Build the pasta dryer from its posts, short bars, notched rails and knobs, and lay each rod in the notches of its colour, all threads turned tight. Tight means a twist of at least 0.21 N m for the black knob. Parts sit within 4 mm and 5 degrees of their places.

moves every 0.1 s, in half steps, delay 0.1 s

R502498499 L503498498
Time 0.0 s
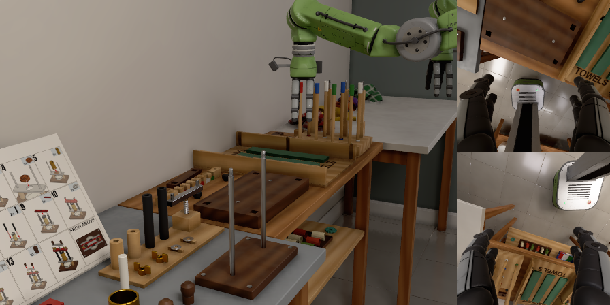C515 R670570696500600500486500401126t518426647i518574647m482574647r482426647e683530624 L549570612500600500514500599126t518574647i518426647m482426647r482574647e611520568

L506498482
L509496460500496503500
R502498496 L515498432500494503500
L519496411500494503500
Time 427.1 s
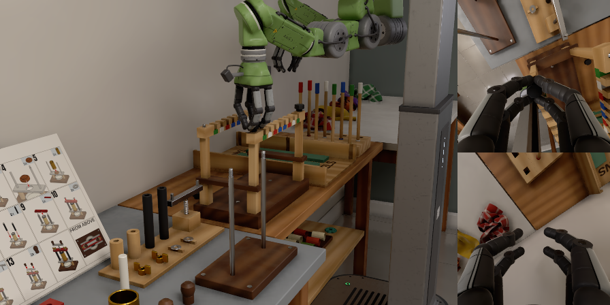C515 R558565816497600498411497455033t518475646i518525647m482524646r482475647e607525762 L515569572500600500442500582000t519508646i518492646m482494646r482509646e566524626

L502500499t499500500i500502500m500501500r500498499
Lt499501500i500501500
Lt499503500i500498500m500497500r500501499
Lt500508500i500492500m500491500r500507500
L503500500498494501500t500512501i500488501m500486501r500511501
L503498500498482501500t500510501i500489501m500488501r500511501
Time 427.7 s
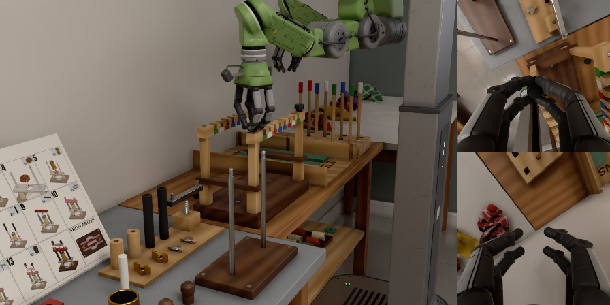C515 R558565816497600498411497455033t518475647i518525647m482524646r482475647e607525762 L514569572500600501442499582005t519511646i518490646m482491646r482511646e566524626

L503498500500448500500r500506500
L502500499502414499500
L502500499500396500500
L502498499500394500500
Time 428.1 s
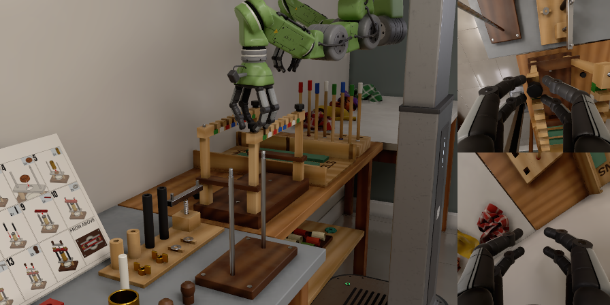C515 R558565816497600498411497455033t518475646i518525647m482524646r482475647e607525762 L515569572500600500417500556025t519521647i518480647m482480647r482520646e565526626

L501500502500392500500
L503498500500392500500
L503498500500394500500e499508498
L502498499501394502500
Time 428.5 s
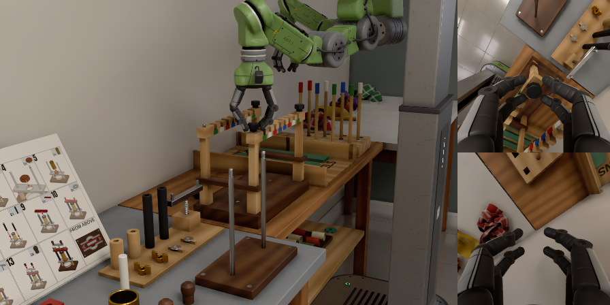C515 R558565816497600498411497455033t518475646i518525647m482524646r482475647e607525762 L514569572500600500402500481026t519521647i518479647m482480647r482520646e565530625

L503500500501394502500e498500497
L503500500500394500500e499496498
L503500500502394499500e499498498
L500500500500394500500e498500497
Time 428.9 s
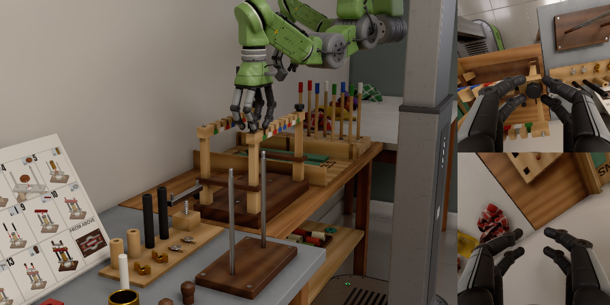C515 R558564816497600498411497455033t518475646i518525647m482524646r482475647e607524761 L514569572500600500443500418026t519521647i518479647m482480647r482520646e565531625

L500498500500392500500e499500498
L503498500500392500500e499498498
L503500500501392502500e499500498
L503500500501394502500e500498500
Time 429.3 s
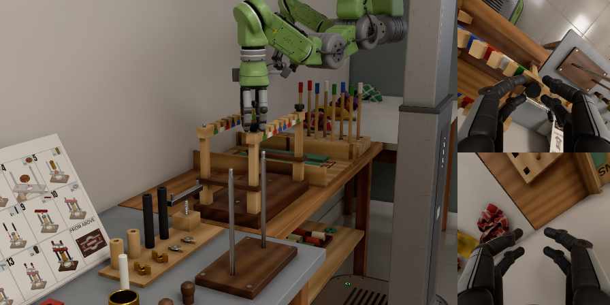C515 R558565816497600498411497455033t518475646i518525647m482524646r482475647e607525761 L514569572500600500517500402026t519521647i518479647m482480647r482520646e564531625

L503500500500394500500e499500498
L503498500500394500500e499500498
L502498499500394500500e499500498
L502498499501394502500t500497500i500503499m500502500r500498500e499498498
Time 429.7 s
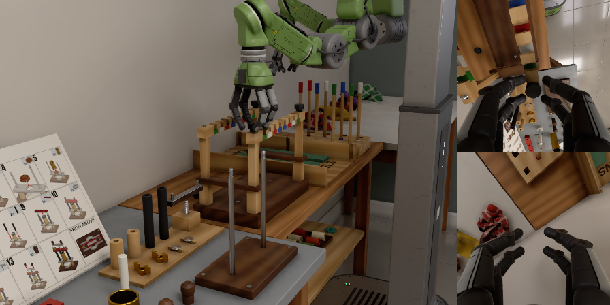C515 R558565816497600498411497455033t518475646i518525647m482524646r482475647e607525761 L514569572500600500581500442026t519521647i518479647m482480647r482520646e564531625

L503500500501392502500t500496499i500507498m500506498r500495499e499498498
L503500500500392500500t500498500i500503500m500502500r500498500e499500498
L503498500500394500500t500498500i500502500m500502500r500498500e500500500
L503498500500402500500t500492497i500510496m500511496r500490496e499500498
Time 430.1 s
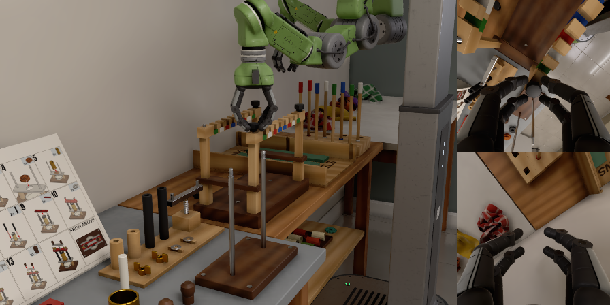C515 R558565816497600498411497455033t518475647i518525647m482524646r482475647e607524761 L514569572500600500599500516018t519518646i518484646m482483646r482517646e564531625

L503498500500436500500t500498500i500502500m500501500r500499500
Lt500497501i500503501m500503501r500498501
L502498499501500502500m500500502r500500502
L502500499501514502500t500496501i500503501m500503501r500497501
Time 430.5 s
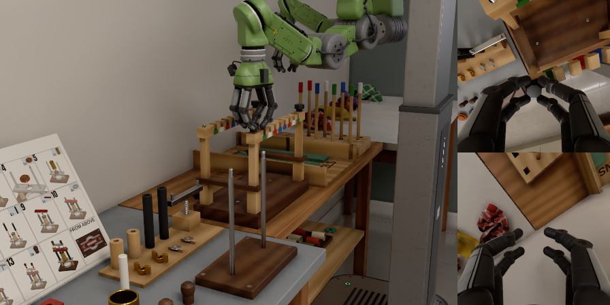C515 R558565816497600498411497455033t518475646i518525647m482524646r482475647e607525761 L514569572500600500581500559010t519514645i518488645m482487645r482513645e564531625

L503500500500548500500m500503500r500496500
L503500500500586500500t500493497i500510496m500510496r500491496
L503498500500604500500t500487494i500519491m500518492r500482492
L503498500498608501500t500487494i500519491m500518492r500482492
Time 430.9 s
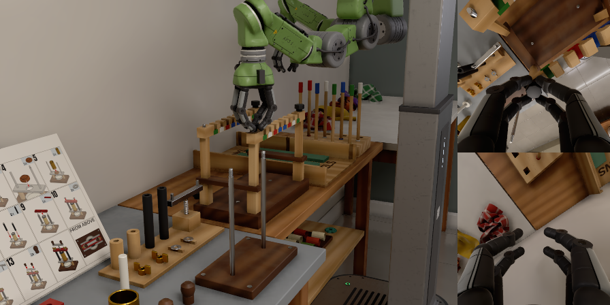C515 R558565816497600498411497455033t518475646i518525647m482524646r482475647e607524761 L514569572500600500596500530002t519509646i518491646m482491646r482510646e565529625

L503498500498610501500t499490496i500515493m500514494r500486494e502494503
L503496500500610500500t499493497i500512495m500511495r500489495e500502500
L502498499500608500500t499495498i500509497m500508497r500492497e499502498
L502498499498608501500t500497499i500506498m500505498r500495498e500500500
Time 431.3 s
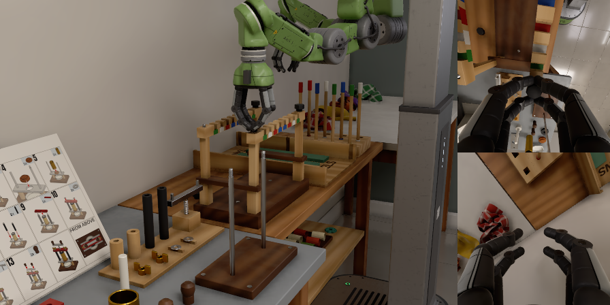C515 R558565816497600498411497455033t518475647i518525647m482524646r482475647e607525761 L514569572500600500588500453000t519506645i518494645m482495645r482507645e565528626

L502498499498608501500t500498499i500504498m500503499r500497499e501500502
L503498500500610500500t500499500i500502499m500501500r500498500e500500500
L503498500499610498500t499500500i500501499r500499500e500498500
L502500499500608500500i500501500m500499500r500499500e500500500
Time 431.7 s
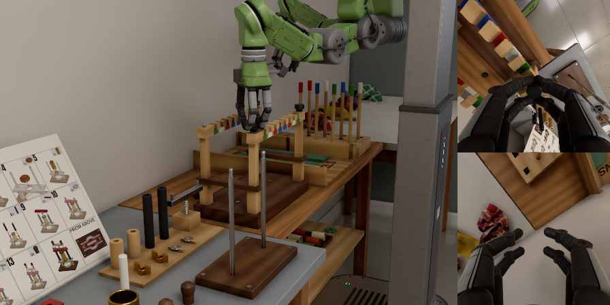C515 R558565816497600498411497455033t518475646i518525647m482524646r482475647e607525761 L514569572500600500528500404000t519507646i518493646m482494645r482508645e565528626

L502500499500608500500t499501500i500501500e500500500
L502500499500608500500i500501500m500499500r500500501e501500502
L503500500498610501500i500499500r500501500e501500502
L503500500498610501500m500499500e501502502
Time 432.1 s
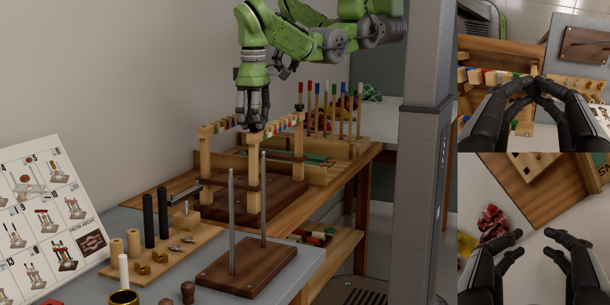C515 R558565816497600498411497455033t518475647i518525647m482524646r482475647e607525761 L514569572500600500452500412000t519507646i518492646m482493646r482508646e565527626

L502500499500610500500t500501500e500504500
L502500499500608500500e499502498
L502500499500608500500e501500502
L503500500500610500500t500498500i500504499m500502500r500498500e501500502
